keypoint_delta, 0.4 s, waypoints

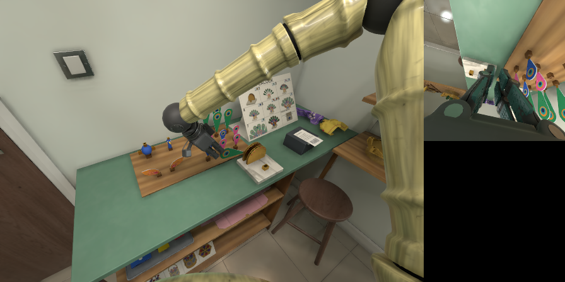R 17 446 493, 50 82 29, -50 0 87, 13. Base. Head 0 39. Camera 596, 0 63 78, 100 0 0

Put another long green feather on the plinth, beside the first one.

R471465509479516489479516489 B500500500
